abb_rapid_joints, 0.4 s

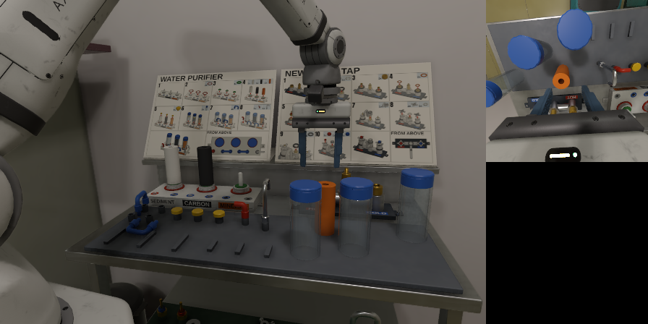R joints 27 34 91 1 55 -33, 575 -266 169, 1 1 -100, -8 100 1, 57. Torso joints 508. Camera -92 -338 343, 91 33 -25, 33 -94 -4
MoveAbsJ [27.4,33.6,91.0,0.6,55.1,-32.5], vmax, fine, tool0;
g_MoveTo 57.2;
Set_torso [508.3];

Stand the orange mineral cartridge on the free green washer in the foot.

MoveAbsJ [28.7,35.3,92.0,0.3,52.5,-33.6], vmax, fine, tool0;
